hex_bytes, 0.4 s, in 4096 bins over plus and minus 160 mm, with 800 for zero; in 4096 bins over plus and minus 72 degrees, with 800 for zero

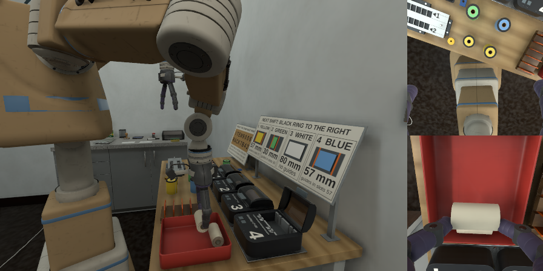R -3 284 439, 4 100 0, -18 1 98, 47, tips 0 -32 146, 0 32 146. L -150 4 783, 0 100 0, 54 0 -84, 126, tips 0 75 146, 0 -74 147. Base. Camera 367, 0 16 99, 100 1 0

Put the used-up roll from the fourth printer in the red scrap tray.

80980B8CC7FF805800BE9800800800800800800800800800800800800000800800800800800800800800800
